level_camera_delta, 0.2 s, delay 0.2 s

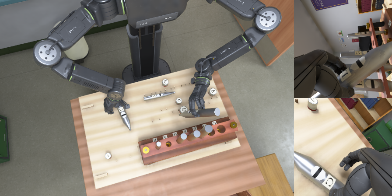R -157 1057 317, 30 94 14, -86 33 -40, 51, tips 13 8 105, 20 71 106, 6 71 105, -8 34 55, -18 33 50. L 217 908 250, 28 41 -87, 75 47 47, 28, tips 12 -16 104, 20 -57 106, 5 -57 105, -9 -36 47, -18 -35 43. Base. Camera 1133, -1 94 33, 100 1 0

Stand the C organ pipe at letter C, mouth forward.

R500500500500500500501t500500500i500500500m500500500r500500500l500500500 L533458490483523472485t502480495i498511497m500507498r500500500l501501501 B500500500
